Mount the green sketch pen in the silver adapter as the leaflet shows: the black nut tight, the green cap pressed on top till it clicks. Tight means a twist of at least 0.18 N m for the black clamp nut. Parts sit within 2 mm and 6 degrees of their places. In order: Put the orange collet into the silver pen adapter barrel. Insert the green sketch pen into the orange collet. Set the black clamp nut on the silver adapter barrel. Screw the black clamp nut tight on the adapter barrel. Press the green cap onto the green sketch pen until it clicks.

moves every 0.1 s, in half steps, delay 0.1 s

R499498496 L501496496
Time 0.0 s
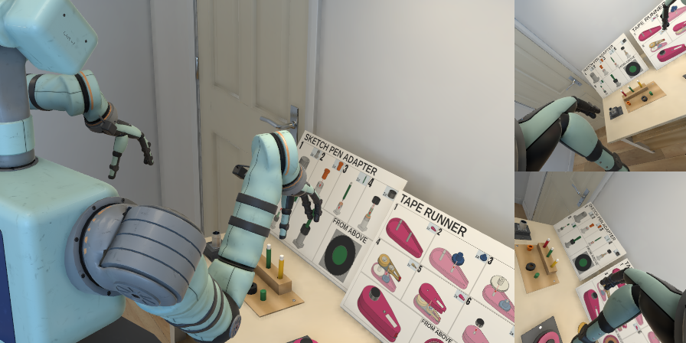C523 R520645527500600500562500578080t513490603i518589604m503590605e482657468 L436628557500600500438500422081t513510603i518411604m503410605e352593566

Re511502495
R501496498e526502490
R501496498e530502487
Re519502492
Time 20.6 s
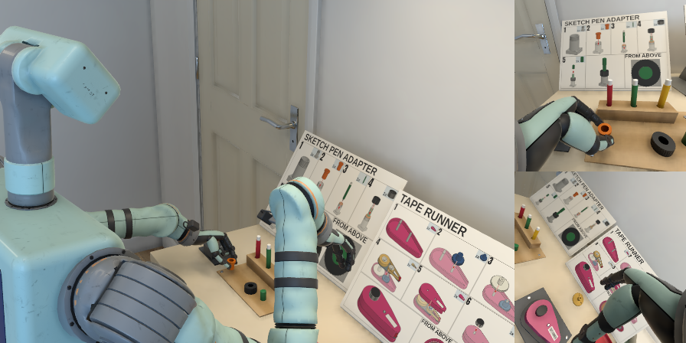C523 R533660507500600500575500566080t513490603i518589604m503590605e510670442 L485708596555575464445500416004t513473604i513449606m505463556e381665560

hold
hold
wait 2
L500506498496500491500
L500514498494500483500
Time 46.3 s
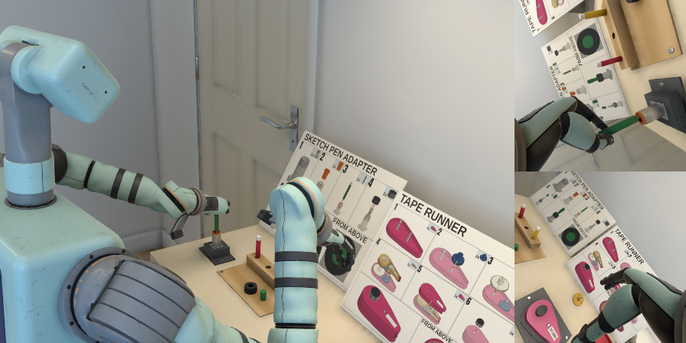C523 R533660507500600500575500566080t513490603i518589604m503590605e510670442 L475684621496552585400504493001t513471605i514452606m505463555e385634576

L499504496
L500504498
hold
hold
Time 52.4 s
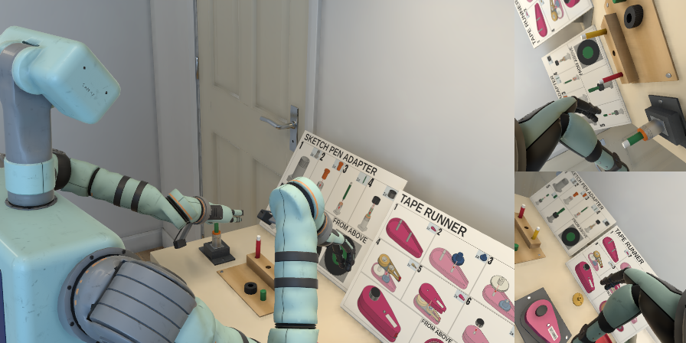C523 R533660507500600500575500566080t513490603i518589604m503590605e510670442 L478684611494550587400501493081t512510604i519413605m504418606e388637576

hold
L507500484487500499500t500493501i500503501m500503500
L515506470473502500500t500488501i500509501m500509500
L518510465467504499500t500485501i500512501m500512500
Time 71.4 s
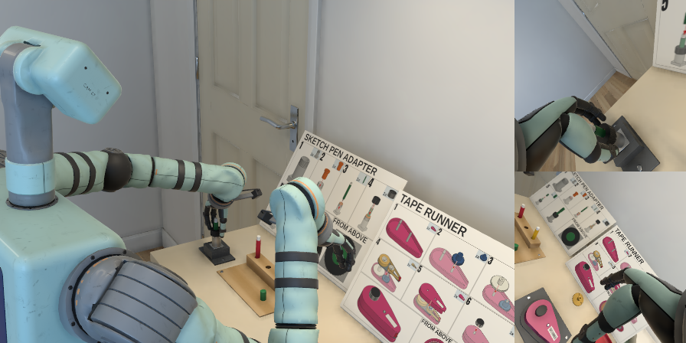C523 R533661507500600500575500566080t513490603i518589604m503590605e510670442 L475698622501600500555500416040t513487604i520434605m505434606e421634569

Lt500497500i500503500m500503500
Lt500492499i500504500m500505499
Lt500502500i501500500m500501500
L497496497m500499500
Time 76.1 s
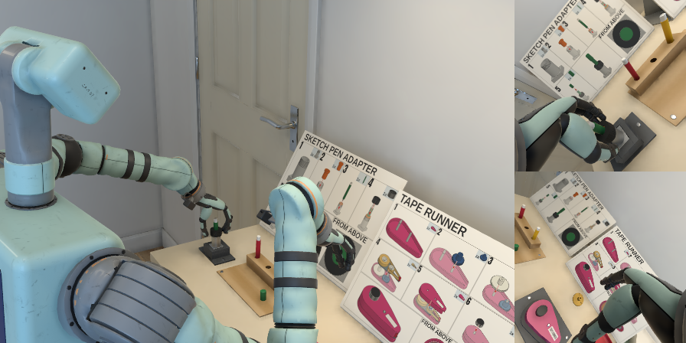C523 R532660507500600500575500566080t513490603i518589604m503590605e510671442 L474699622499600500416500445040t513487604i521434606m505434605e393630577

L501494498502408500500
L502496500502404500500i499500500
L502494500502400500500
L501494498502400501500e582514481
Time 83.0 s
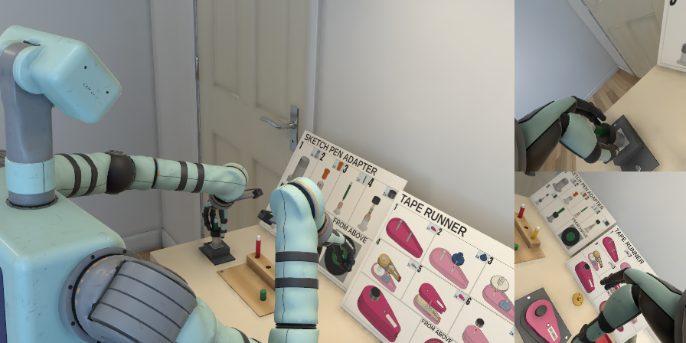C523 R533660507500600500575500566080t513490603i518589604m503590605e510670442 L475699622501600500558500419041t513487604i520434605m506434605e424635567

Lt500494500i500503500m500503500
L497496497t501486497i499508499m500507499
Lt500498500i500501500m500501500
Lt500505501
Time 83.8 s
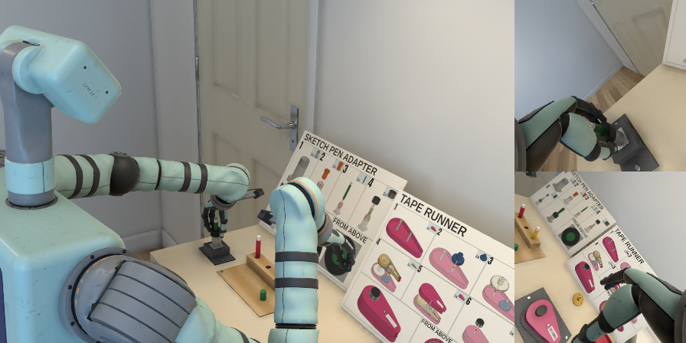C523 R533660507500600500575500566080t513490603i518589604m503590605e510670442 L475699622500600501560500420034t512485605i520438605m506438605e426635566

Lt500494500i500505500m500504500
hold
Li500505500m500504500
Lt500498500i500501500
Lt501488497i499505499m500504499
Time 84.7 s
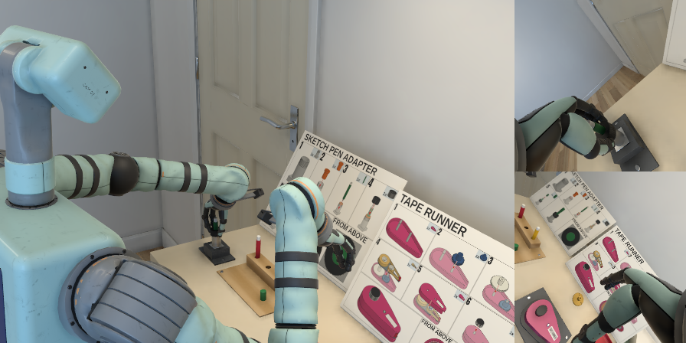C523 R533660507500600500575500566080t513490603i518589604m503590605e510670442 L475699622500600500560500420022t512477604i520442605m505443604e426635566

Lt502485496i499510498m500508498
Lt502486496i499509498m500507498
L497496497500512500500t502488497i499508498m500505498
L497498497500534500500t501490498i499506499m500504499e465492525
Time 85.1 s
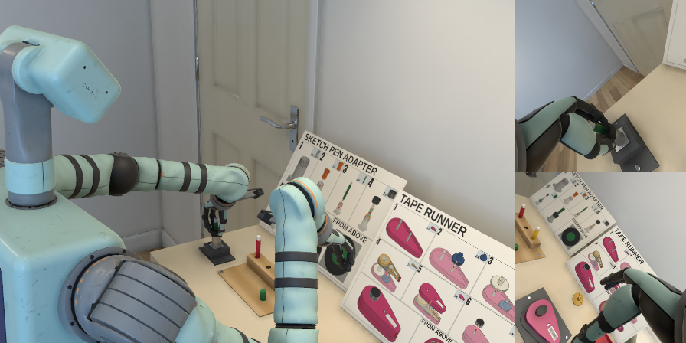C523 R533660507500600500575500566080t513490603i518589604m503590605e510670442 L475699622500600500559500420023t512478604i520442605m505443605e425635566

L497498497500558500500t501491498
L495500497498580500500
L495500497498592500500t500489497i499507498
L495500497498596500500t500488497
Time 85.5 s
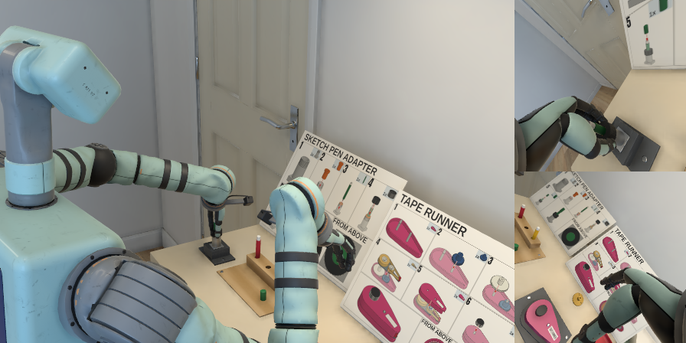C523 R533660507500600500575500566080t513490603i518589604m503590605e510670442 L474699622500600500515500401024t513479604i520442606m505443605e412633573

L497500497498598499500t500487497i499508498m500505499
L497500497498600499500t499486496i499509498m500506498e441486512
L497500497500596498500t500485496i499510498
L495500497500590498500
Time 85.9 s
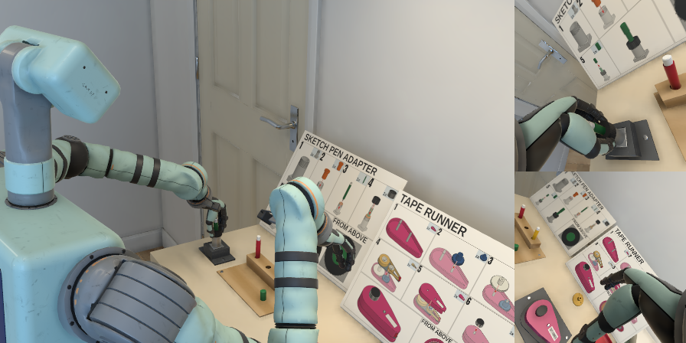C523 R533660507500600500575500566080t513490603i518589604m503590605e510670442 L474699622499600500445500417023t513478604i520442606m505443605e397630577

L496500499498586500500t500486496i499510497
L496500501500584500500
L498500500500584500500
L498500499500574498500
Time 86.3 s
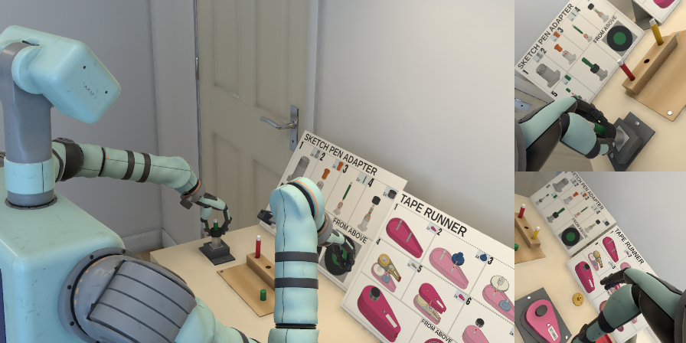C523 R533660507500600500575500566080t513490603i518589604m503590605e510670442 L474699622499600501406499467023t513477604i520442605m505442605e393631577

L497500497498560499500t500488497i499508498m500506498
L499498496498536500500t500495499i500503499m500502499
Lt500501500i500499500m500499500
L499496496500502500500t500501500i500499500
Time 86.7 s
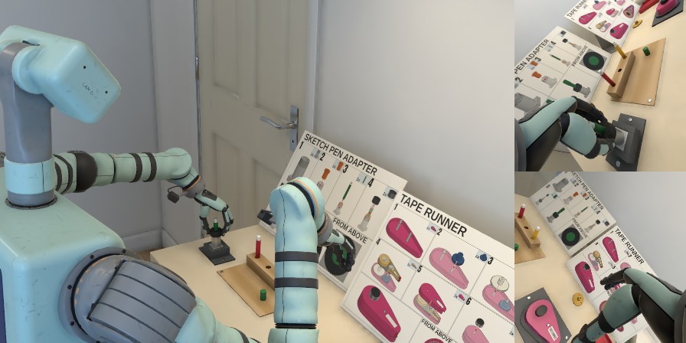C523 R533660507500600500575500566080t513490603i518589604m503590605e510670442 L474699622500600500400500503024t513478604i520441605m505442605e401637574

L497494495500498500500t500501500i500498500m500498500
L497496497500480500500t500502500i500498500m500497500
L499496496500456500500t500506500i500495500m500495500
L501494496502436500500t500507500i500494500m500493500
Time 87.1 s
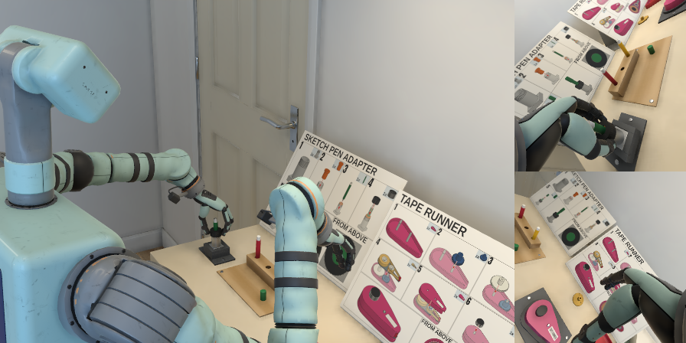C523 R533660507500600500575500566080t513490603i518589604m503590605e510670442 L474699622500600500400500492029t513480604i520439605m505439605e399637575

L499496496502424500500i500496500m500495500
L501496494500420498500
L501496494500418498500t500502500e512468507
L501494498500416500500
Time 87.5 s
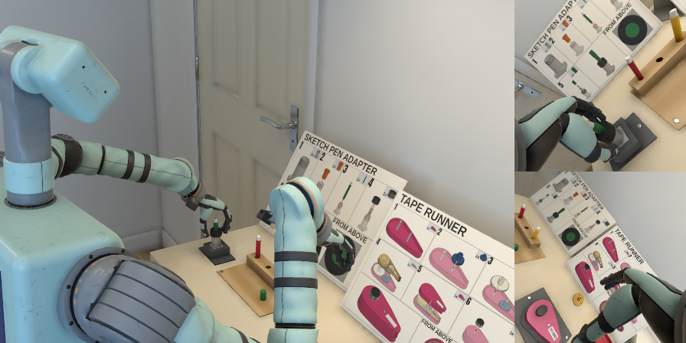C523 R533660507500600500575500566080t513490603i518589604m503590605e510670442 L474699622500600500420500440040t513486604i520434605m505434605e393629577

L502494500500410500500
L502494500502404500500
L501494498502402501500
L501494498502402501500
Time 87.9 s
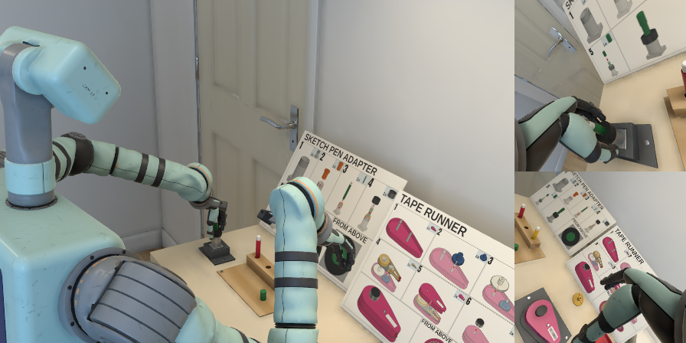C523 R533660507500600500575500566080t513490603i518589604m503590605e510671442 L474699622501600499476500403041t513487604i520434605m505433605e399628577

L501496498502402501500e594516470
L499498496500408502500
L499496496500424502500
L499496494500446502500t500497500i500503500m500503500
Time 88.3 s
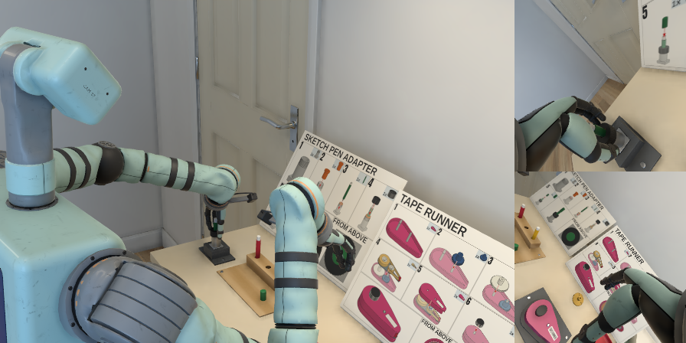C523 R533660507500600500575500566080t513490603i518589604m503590605e510671442 L475699622501600500544500410041t513487604i520434605m505433605e417631572

L498496492499472502500t500494500m500502500
L497496495t500499500i500501500m500500501
L495496497500498500500t500497500i500502500m500501500
Lt500488498i499507499m500507499
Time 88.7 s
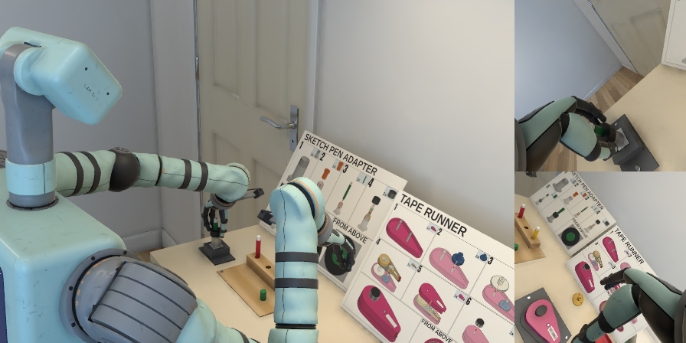C523 R533660507500600500575500566080t513490603i518589604m503590605e510671442 L475699622500600500560500420036t513484605i520436605m505435605e426633567

Lt499500500i500501500m500501500
Lt500503500m500501500
hold
hold
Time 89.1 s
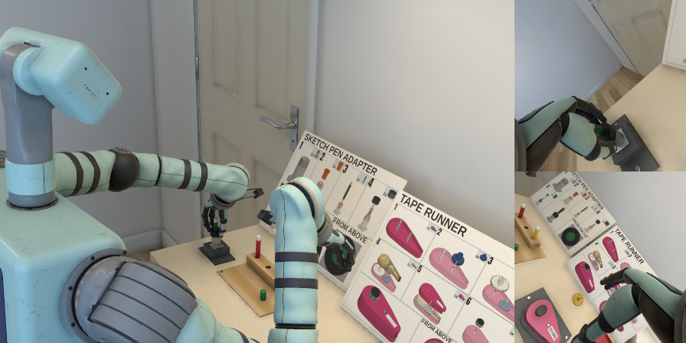C523 R533660507500600500575500566080t513490603i518589604m503590605e510671442 L475699622500600500560500420032t513483604i520438605m505438605e426633567

hold
hold
L499496494
L498496492t500497500i500503500m500502500
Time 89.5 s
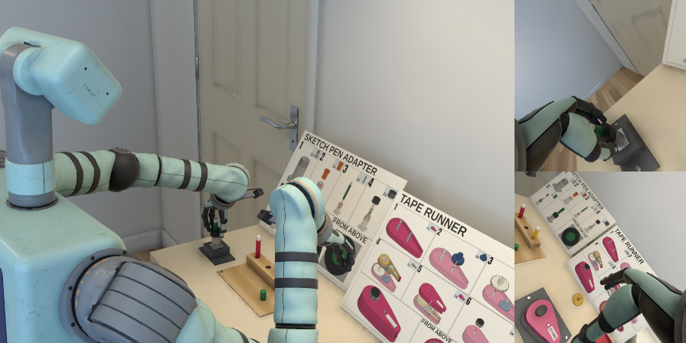C523 R533660507500600500575500566080t513490603i518589604m503590605e510671442 L474699622500600500560500420034t513484604i520438605m505438605e426633567

L499496494t500495500i500505500m500505500
hold
Lt500496500i500504500m500505500
Lt500501500i500501500m501500500
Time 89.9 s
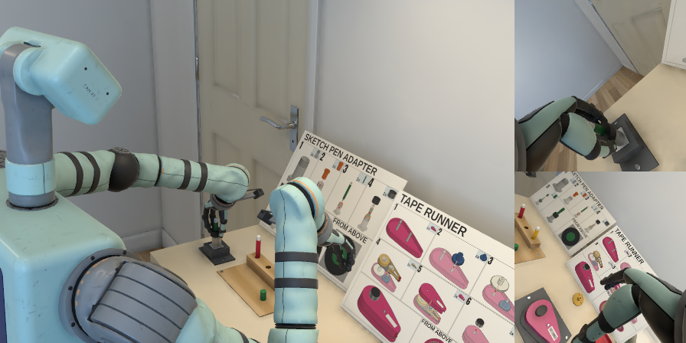C523 R533660507500600500575500566080t513490603i518589604m503590605e510671442 L475699622500600500560500420026t513481604i520442605m505442605e425633567

Lt501488497i499505499m500505498
Lt502476493i498511497m500510496
Lt503471488i498514495m499514494
Lt502476491i499512496m499512495
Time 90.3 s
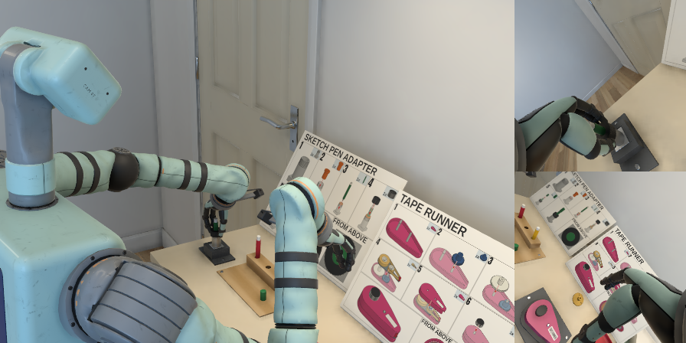C523 R533660507500600500575500566080t513490603i518589604m503590605e510671442 L475699622500600500560500420023t513478604i520443605m506442605e426633567

Lt501483495i499510497m499510496
Lt500485496i499510498m500510497
Lt500486496i499509498m500509497
Lt500487497i499507499m500508498
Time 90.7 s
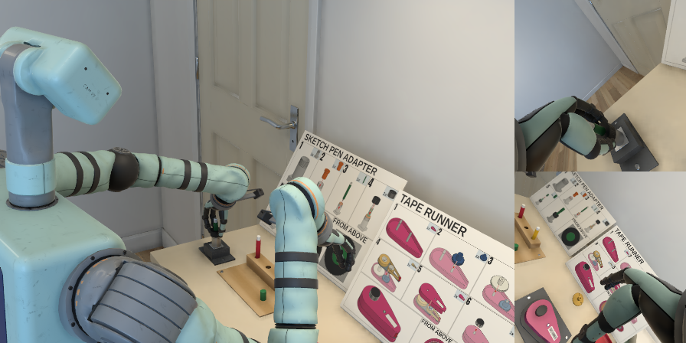C523 R533660507500600500575500566080t513490603i518589604m503590605e510671442 L475699622500600500560500420023t513478604i520443605m505443605e426633567

L497496497500504500500t500490498i499505499m500506499
L497498497500522500500t500490498m500505499
L497498497500546500500t500491498
L497500497500570500500i500504499
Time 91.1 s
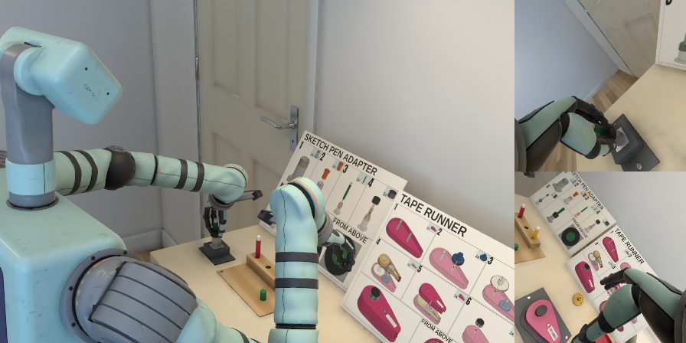C523 R533661507500600500575500566080t513490603i518589604m503590605e510671442 L475699622500600500550500413023t513479604i520443605m505443605e423633568

L495500497500588500500i500505499e421484533
L497500497498596500500t499490497
L497500497498598500500t499489497i499506498m500506498
L497500497500598498500
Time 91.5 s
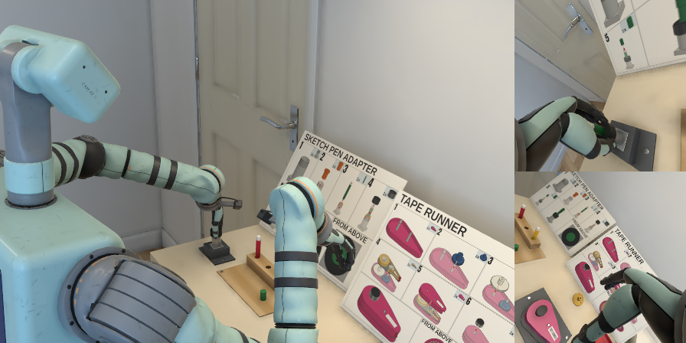C523 R532660507500600500575500566080t513490603i518589604m503590605e510670442 L474699622499600500487500401023t514479604i520443606m505443605e406629575

L497500497498598499500t500487497i499507498m500507497
L495502497498592500500t500484496i499509498m500509497
L495500497498586499500t500483495i499510498m500510497
L496500499500582498500t500482495
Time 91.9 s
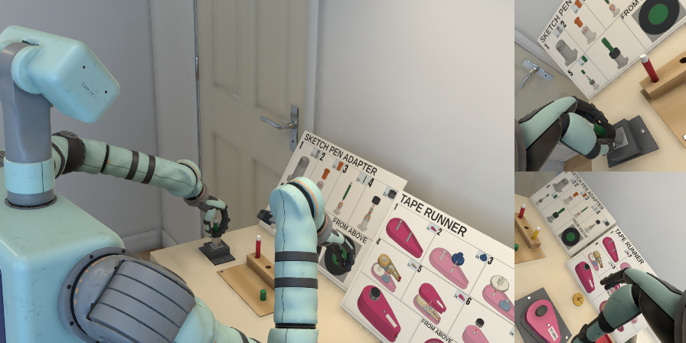C523 R533660507500600500575500566080t513490603i518589604m503590605e510670442 L474699621499600500425499433023t513478604i520443605m505442605e395628578

L498500500500580500500t501483495
L498500499500578500500t500485496i498509498m499509497
L497500497500568498500t500487496i498508498
L497500497498552499500t500491498i499505499m500506498
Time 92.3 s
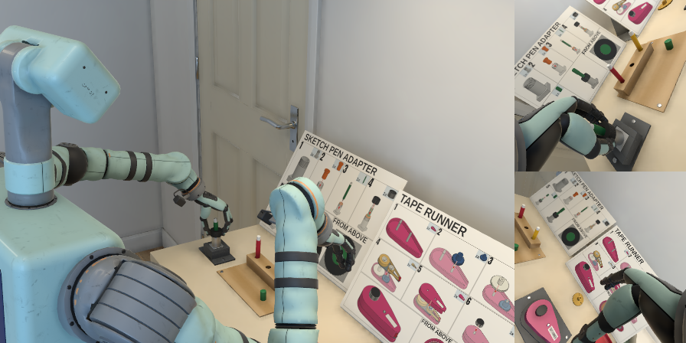C523 R533660507500600500575500566080t513490603i518589604m503590605e510670442 L474699622499600501401500486023t513478604i520443606m505442605e396634576

L497498497498528500500t500498500i500501500m501501500
Lt500501500i501500500m501499500
Lt500501500i501499500m500498500
L497496497500494500500t500501500i500498500m500498500
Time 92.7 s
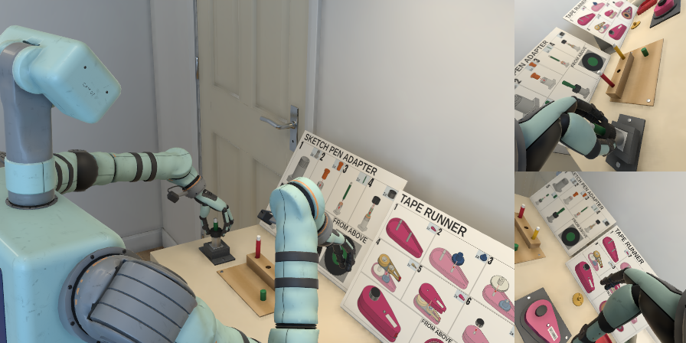C523 R533660507500600500575500566080t513490603i518589604m503590605e510670442 L474699622500600500400500504026t514480605i521442606m506441606e402637574

L498496499500474500500t500502500i500498500m500498500
L500496498500450500500t500506500i500493500m500494500
L499496496502432500500t499507500i499493500m500493500
L499494494502422500500m500496500
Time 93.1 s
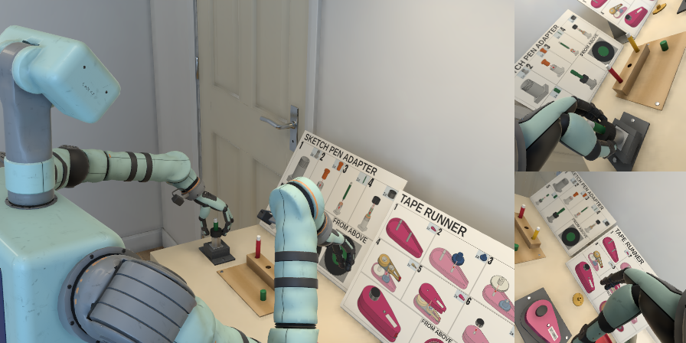C523 R533660507500600500575500566080t513490603i518589604m503590605e510670442 L474699622499600500403499477034t513483605i521437606m506437606e397635576

L501494494500418498500
L501496496500418498500
L503496497500416500500
L501494498502408500500i500501500
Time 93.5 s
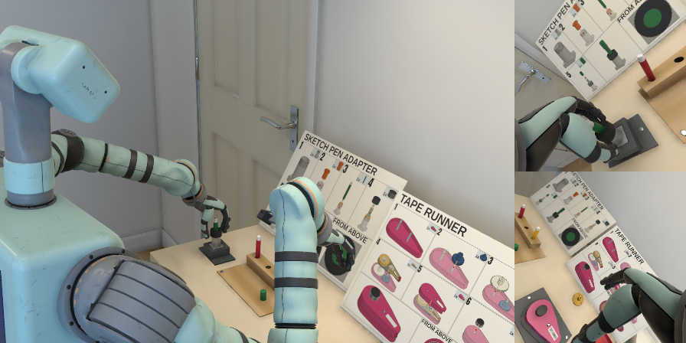C523 R533660507500600500575500566080t513490603i518589604m503590605e510670442 L474699622500600499433499426041t513487605i520433606m506434606e394627578

L501494498502402500500
L502496500502402500500
L502496500502402501500
L500494498500402502500
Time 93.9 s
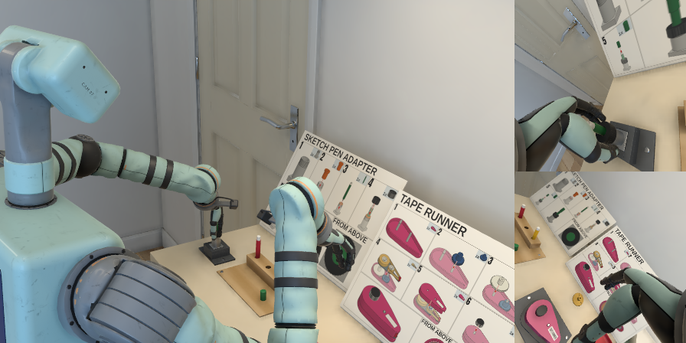C523 R533660507500600500575500566080t513490603i518589604m503590605e510670442 L474699622501600500499500400041t513487604i520434606m506434606e404629576

L499496496500412502500
L499496494500430502500
L499496494499454502500t500499500i500502500m500501500
L497496495499478502500t501492499i500505499m499505499
